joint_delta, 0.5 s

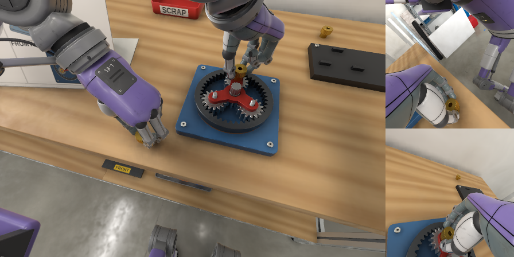R joints 155 9 -108 110 89 -96 137, 474 2 67, 0 0 -100, 74 -67 0, 22, tips 15 27 125, 24 64 125, 6 65 126, -10 40 66. L joints 144 75 -107 139 121 -60 -50, 310 145 24, 0 0 -100, 26 97 0, 20, tips 16 -28 124, 24 -63 125, 6 -63 126, -10 -43 56. Torso joints 278. Base. Head 15 60. Camera 188 18 303, 49 13 -86, 26 -96 0

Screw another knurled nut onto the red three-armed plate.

R475492520473513457545481t503524492i498489496m499488494r500500497 L501500501500501499501485t500488497i499506498m500505498r500500500 T499 B500500500
